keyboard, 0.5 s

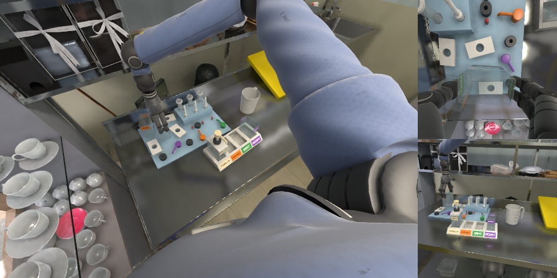R -258 629 573, -1 100 1, 46 1 -89, 97, tips 0 -63 176, 15 57 178, -15 57 178. Head -24 53. Camera 807, 0 80 59, 100 0 0

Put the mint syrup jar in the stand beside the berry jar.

> d54 r75 q1 x14
